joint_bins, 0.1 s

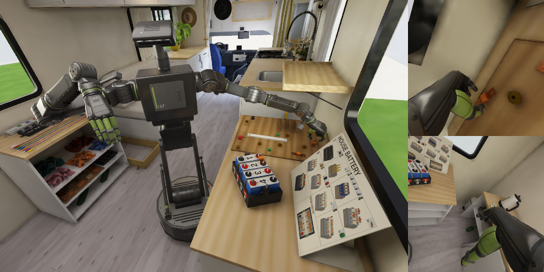R joints 86 63 -46 129 -92 95 -139, 380 -210 382, 0 -1 -100, 92 39 0, 96, tips 15 -12 123, 21 106 124, 4 106 125, -13 107 122, -28 104 102. L joints -26 60 37 62 42 -48 4, 233 819 45, -22 22 -95, -72 -70 0, 21, tips 15 -22 124, 15 -73 125, 7 -43 74, -10 -40 66, -22 -39 60. Torso joints 456. Base. Camera 1003 26 726, -82 13 -56, 19 98 -7

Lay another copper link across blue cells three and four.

128 128 128 128 128 128 128 255 128 128 128 128 128 128 128 128 128 128 128 128 128 128 128 131 127 124 124 130 132 124 56 128 128 128 128 128 128 128 128 128 128 128 128 128 128 128 128 128 128 128
